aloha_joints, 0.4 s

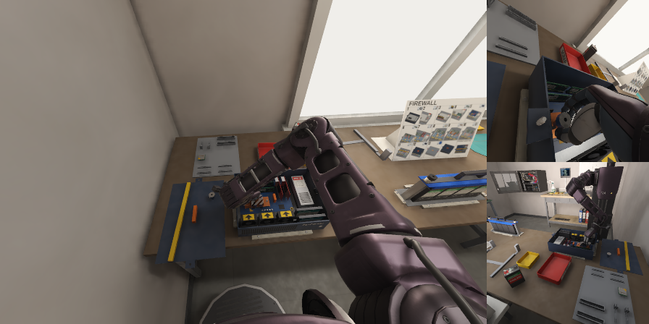R joints 87 17 -133 104 51 -81 153, 457 -102 58, 0 0 -100, 67 -74 0, 24, tips 12 20 104, 20 57 105, 5 56 105, -8 34 55, -18 33 50. Torso joints 758. Base. Head -12 48. Camera 129 -18 658, 65 -14 -74, -21 -98 0
[1.517, 0.298, -2.315, 1.822, 0.892, -1.410, 2.664, 0.30, 0.012, 0.020, 0.104, 0.020, 0.057, 0.105, 0.005, 0.056, 0.105, -0.008, 0.034, 0.055, -0.018, 0.033, 0.050, 0.758, 0.000, 0.000, 0.000, -0.211, 0.837]

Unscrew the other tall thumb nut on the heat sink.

[1.519, 0.290, -2.319, 1.812, 0.916, -1.410, 2.684, 0.07, 0.013, 0.022, 0.105, 0.020, 0.054, 0.105, 0.005, 0.054, 0.105, -0.008, 0.034, 0.055, -0.017, 0.033, 0.050, 0.758, 0.000, 0.000, 0.000, -0.210, 0.837]
